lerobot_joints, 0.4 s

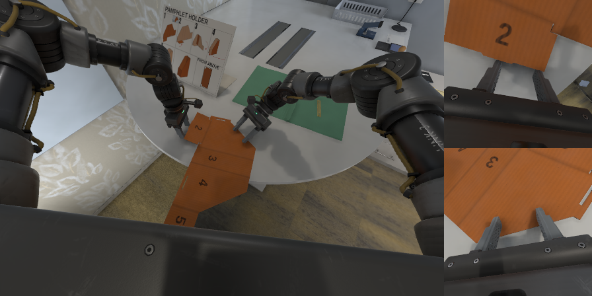R joints 89 9 -130 62 -20 57 45, 549 -20 1067, -42 59 -69, 81 58 0, 61. L joints 101 26 -124 97 -56 8 -114, 537 212 1078, 1 -7 -100, -100 8 -1, 56. Torso joints 937. Base. Head 6 57. Camera 115 11 1620, 54 6 -84, 11 -99 0
{"right_j1.pos": 89.0, "right_j2.pos": 8.7, "right_j3.pos": -130.4, "right_j4.pos": 61.9, "right_j5.pos": -20.2, "right_j6.pos": 56.9, "right_j7.pos": 44.6, "right_grip.pos": 55, "left_j1.pos": 101.2, "left_j2.pos": 25.6, "left_j3.pos": -124.1, "left_j4.pos": 97.1, "left_j5.pos": -55.9, "left_j6.pos": 7.7, "left_j7.pos": -114.2, "left_grip.pos": 51, "t1.pos": 937.4, "forward.pos": 0.0, "left.pos": 0.0, "turn_left.pos": 0.0, "pan.pos": 6.2, "tilt.pos": 57.2}

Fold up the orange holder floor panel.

{"right_j1.pos": 88.0, "right_j2.pos": 8.0, "right_j3.pos": -131.2, "right_j4.pos": 60.7, "right_j5.pos": -20.2, "right_j6.pos": 56.2, "right_j7.pos": 44.2, "right_grip.pos": 56, "left_j1.pos": 104.1, "left_j2.pos": 22.0, "left_j3.pos": -120.6, "left_j4.pos": 97.5, "left_j5.pos": -58.2, "left_j6.pos": 12.2, "left_j7.pos": -110.9, "left_grip.pos": 51, "t1.pos": 936.2, "forward.pos": 0.0, "left.pos": 0.0, "turn_left.pos": 0.0, "pan.pos": 6.3, "tilt.pos": 57.1}
